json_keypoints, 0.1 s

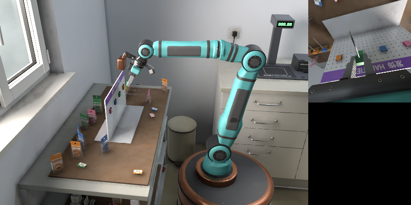R 580 81 1064, 44 5 -90, -11 99 0, 21. Camera 76 1535 1768, 21 -85 -48, -97 -24 -1
{"arm": {"points": [527.2, 75.3, 1171.4, 582.3, 60.8, 1063.9, 578.0, 101.5, 1063.9]}}

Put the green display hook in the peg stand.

{"arm": {"points": [535.0, 75.2, 1170.5, 589.1, 71.0, 1062.9, 587.0, 90.9, 1063.0]}}
